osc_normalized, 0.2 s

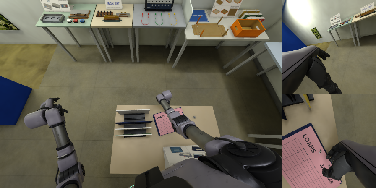R 298 -355 849, -79 -26 -56, 53 18 -83, 30, tips 15 24 124, 22 69 126, 5 69 125, -11 40 66, -27 38 59. L 575 432 1166, 14 -6 -99, -92 -39 -11, 96, tips 15 12 123, 26 -105 124, 5 -106 125, -16 -106 122, -40 -102 103. Base. Camera 212 -21 1820, 34 -14 -93, -37 -93 0

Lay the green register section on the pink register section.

[-0.016, 0.005, 0.068, 0.002, -0.030, 0.028, 0.22, 0.001, -0.034, 0.001, 0.002, 0.031, 0.000, 0.000, 0.032, 0.000, 0.000, 0.000, 0.000, 0.000, 0.000, 0.000, 0.000, 0.000, 0.000, 0.000, 0.000, 0.000, -1.00, 0.000, 0.000, 0.000, 0.000, 0.000, 0.000, 0.000, 0.000, 0.000, 0.000, 0.000, 0.000, 0.000, 0.000, 0.000, 0.000, 0.000, 0.000]
